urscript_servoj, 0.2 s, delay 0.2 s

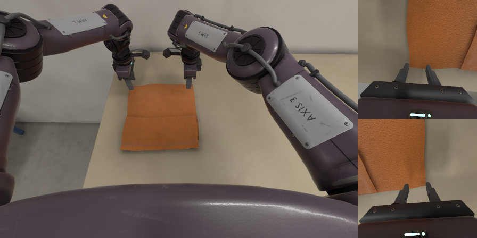R joints 88 -13 -136 26 -63 38 50, 641 -42 258, 1 0 -100, 100 0 1, 45. L joints 93 16 -125 49 -65 23 38, 634 208 258, 0 0 -100, -100 1 0, 45. Torso joints 817. Base. Head 0 60. Camera 125 1 831, 49 0 -87, 0 -100 0
servoj([1.5405, -0.2261, -2.3740, 0.4610, -1.1058, 0.6656, 0.8696]) # right
rq_move(151) # right
servoj([1.6220, 0.2715, -2.1755, 0.8569, -1.1259, 0.4075, 0.6603]) # left
rq_move(151) # left
set_torso([0.817])
set_base([0.000, 0.000, 0.0000])
set_head([0.0001, 1.0493])

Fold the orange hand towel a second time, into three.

servoj([1.5234, -0.2345, -2.3876, 0.4434, -1.0947, 0.6718, 0.8731]) # right
servoj([1.6083, 0.2663, -2.1771, 0.8463, -1.1173, 0.4051, 0.6597]) # left
set_base([0.000, 0.000, -0.0002])
set_head([-0.0017, 1.0500])
